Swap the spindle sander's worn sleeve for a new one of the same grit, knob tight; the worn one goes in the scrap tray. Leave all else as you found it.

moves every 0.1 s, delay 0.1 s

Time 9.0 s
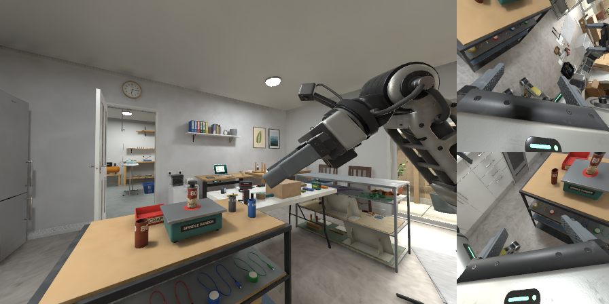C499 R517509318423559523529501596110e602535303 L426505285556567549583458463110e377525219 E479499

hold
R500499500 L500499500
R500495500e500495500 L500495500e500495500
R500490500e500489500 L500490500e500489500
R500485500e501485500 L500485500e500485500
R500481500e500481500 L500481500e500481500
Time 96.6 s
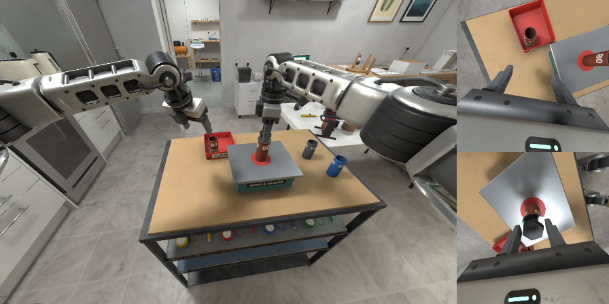C540 R531575360500600500504500400048e560525294 L473568361517590539592500460078e402527303 E511540

R500500500500445500500
R500500500500445500500
R500500500500445500500
R500500500500445500500
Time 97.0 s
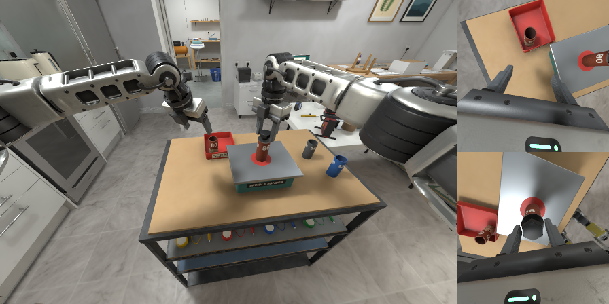C540 R531575360500600500577500436048e560525294 L473568361517590539592500460078e402527303 E511540

R500500500500445500500
R500500500501445500500
R500500500501445500500
R500500500500446500500
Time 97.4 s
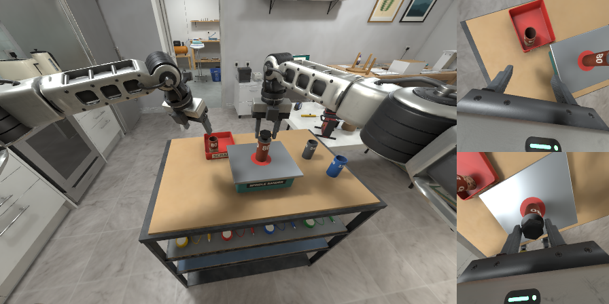C540 R531575360500600500599500515048e560525294 L473568361517590540592500460078e402527303 E511540

R500500500500446500500
R500500500500445500500
R500500501500445500500
R500500500500445500500
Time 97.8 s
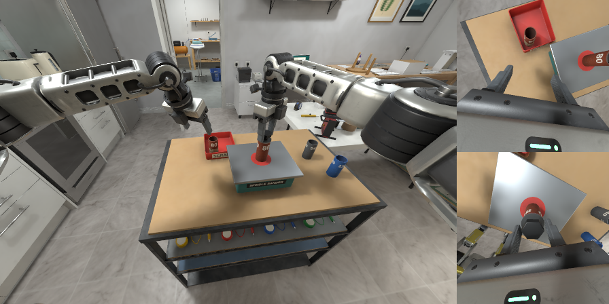C540 R531575360500600500556500583048e560525294 L473568361517590540592500460078e402527303 E511540

R500500500500445500500
R500500500500445500500
R500500500500445500500
R500500500500449500500
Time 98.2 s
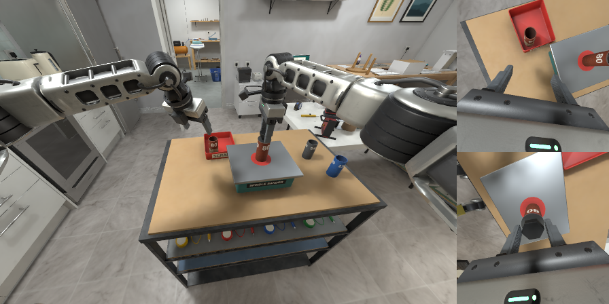C540 R531575360500600500475500597048e560526294 L473568361517590539592500460078e402527303 E511540

R500500500500469500500
R500500500500489500500
hold
R500500500500500500460
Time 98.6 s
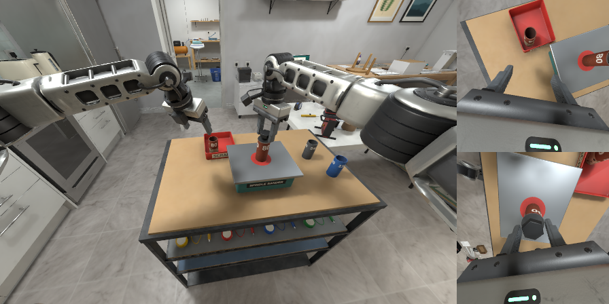C540 R531575360500600500449500586048e560526294 L473568361517590539592500460078e402527303 E511540

R500500500500501500460
R500500500500501500464
hold
R500500500500504500500
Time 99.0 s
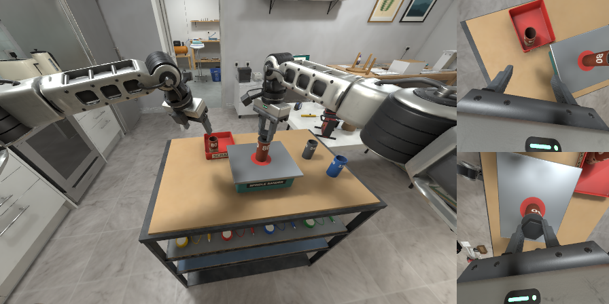C540 R531575360500600500449500586035e560526294 L473568361517590539592500460078e402527303 E511540

R500500500500523500500
R500500500500544500500
R500500500500553500500
R500500500500554500500
